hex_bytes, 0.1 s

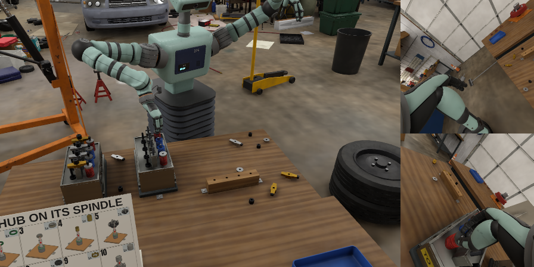R -183 666 1097, 0 100 -1, 51 -1 -86, 9, tips 12 29 104, 18 49 105, 3 50 105. L 405 297 1458, 0 100 0, -57 0 82, 81, tips 13 10 103, 18 -89 104, 3 -90 105. Base. Camera 834, 0 53 85, 100 1 0

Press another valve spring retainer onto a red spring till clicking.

8067FC812800800800DF47FD7F48048008008008008008007FC804801800800800000800800800800800800800800800800800800
